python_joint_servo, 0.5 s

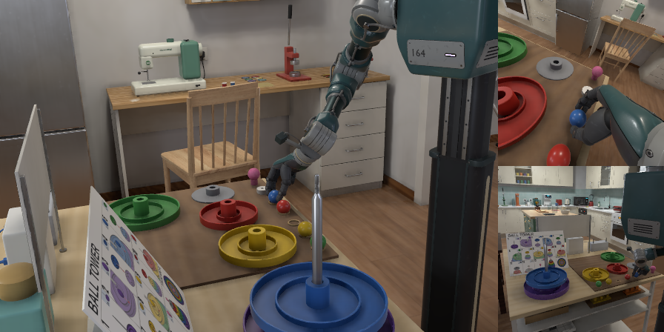R joints -46 39 -4 122 -15 -84 150, 204 -394 36, 36 -10 -93, -32 -95 -2, 32, tips 15 21 124, 24 68 125, 7 68 125, -10 40 61, -21 40 55. Torso joints 792. Base. Camera 1191 637 616, -62 -71 -33, -74 67 -5
arm.servo_j([-0.803, 0.687, -0.072, 2.123, -0.264, -1.471, 2.611])
arm.gripper.move(0.032)
arm.move_thumb(0.015, 0.021, 0.124)
arm.move_index(0.024, 0.068, 0.125)
arm.move_middle(0.007, 0.068, 0.125)
arm.move_ring(-0.010, 0.040, 0.061)
arm.move_little(-0.021, 0.040, 0.055)
torso.move(0.792)
base.move(0.000, 0.000, 0.000)

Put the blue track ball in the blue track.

arm.servo_j([-0.793, 0.761, -0.087, 2.303, -0.250, -1.562, 2.511])
arm.gripper.move(0.017)
arm.move_thumb(0.016, 0.031, 0.122)
arm.move_index(0.023, 0.063, 0.124)
arm.move_middle(0.007, 0.064, 0.124)
arm.move_ring(-0.010, 0.041, 0.057)
arm.move_little(-0.021, 0.041, 0.052)
torso.move(0.791)
